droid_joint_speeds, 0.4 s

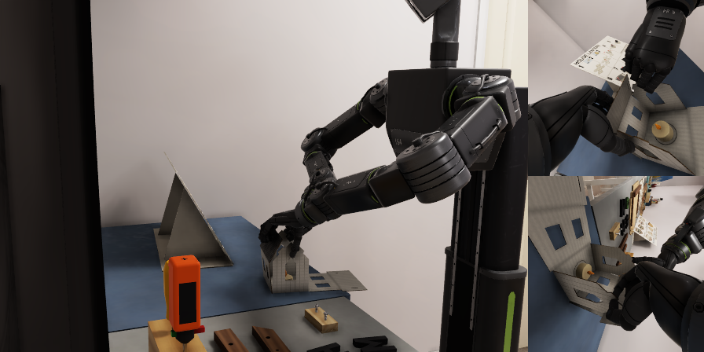R joints 37 54 -85 129 -12 -42 5, 414 -89 101, 76 -9 -64, 11 99 0, 0, tips 13 27 91, 17 37 88, 5 38 53, -9 35 47, -18 35 43. L joints 69 39 -105 113 14 -28 60, 447 -9 112, 17 -25 -95, -54 78 -31, 62, tips 12 -2 104, 17 -77 105, 3 -77 105, -10 -77 102, -23 -77 91. Torso joints 835. Base. Camera 792 1138 487, -25 -95 -17, -97 25 1

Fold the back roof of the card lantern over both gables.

[0.00, 0.00, 0.00, 0.00, 0.00, 0.00, 0.00, 1.00, 0.000, 0.000, 0.000, 0.000, 0.000, 0.000, 0.000, 0.000, 0.000, 0.000, 0.000, 0.000, 0.000, 0.000, 0.000, -0.07, 0.03, 0.03, 0.07, -0.07, -0.06, 0.01, 0.24, 0.000, 0.000, 0.000, 0.000, 0.000, 0.000, 0.000, 0.000, 0.000, 0.000, 0.000, 0.000, 0.000, 0.000, 0.000, 0.000, 0.000, 0.000, 0.000]
